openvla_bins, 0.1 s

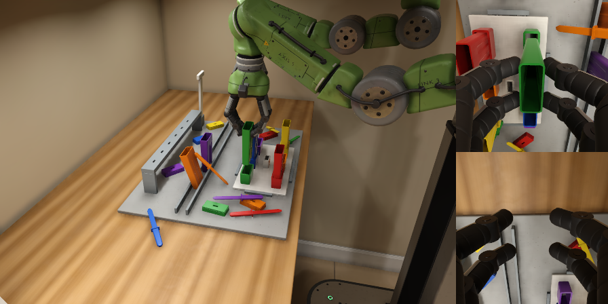R 73 -224 1234, 0 87 49, 97 11 -21, 32, tips 18 -24 147, 18 24 146, -18 24 147, -18 -24 147. L 49 -57 888, 0 87 49, -97 -12 22, 15, tips 18 15 146, 18 -16 146, -18 -16 146, -18 15 145. Base. Camera 549, 0 -87 -49

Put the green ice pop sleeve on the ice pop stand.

128 128 128 128 128 128 66 128 128 128 128 128 128 128 128 128 128 128 128 128 131 130 128 128 128 1 128 128 128 128 128 128 128 128 128 128 128 128 128 128 128
